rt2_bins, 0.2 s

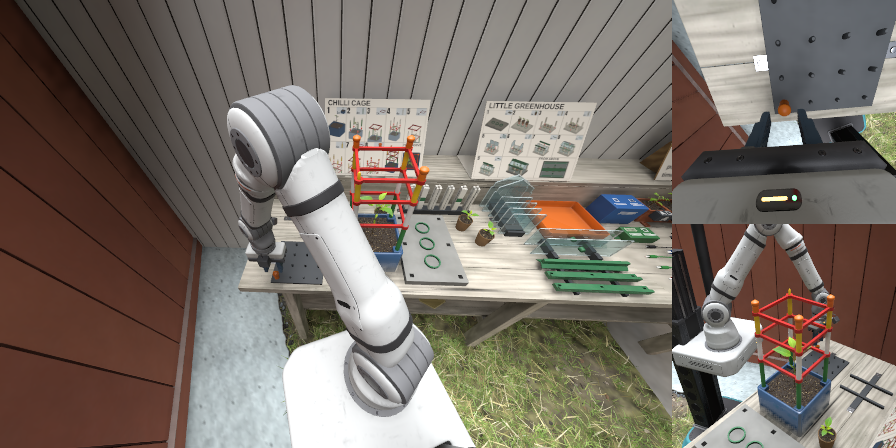R 443 205 68, -1 0 -100, -35 -94 1, 38. Base. Head -18 48. Camera -1 126 735, 64 -21 -74, -31 -95 0

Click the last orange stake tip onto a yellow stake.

0 128 128 118 128 128 128 166 128 128 128 128 128
